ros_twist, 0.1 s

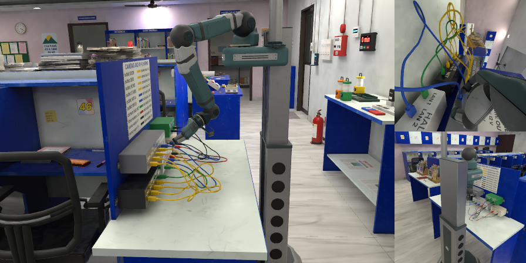R 380 231 150, 81 -3 -59, 10 99 8, 4, tips 18 33 107, 18 59 108, 7 45 63. Base. Camera 167 1582 546, 7 -97 -24, -100 -7 -3

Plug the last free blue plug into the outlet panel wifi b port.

twist: {linear: {x: 0.012, y: -0.008, z: -0.001}, angular: {x: 0.00, y: 0.00, z: -0.05}}
gripper: {position: 0.000}
thumb: {thumb_x: 0.000, thumb_y: 0.000, thumb_z: 0.000}
index: {index_x: 0.000, index_y: 0.000, index_z: 0.000}
middle: {middle_x: 0.000, middle_y: 0.000, middle_z: 0.000}
cmd_vel: {linear: {x: 0.000, y: 0.000}, angular: {z: 0.00}}
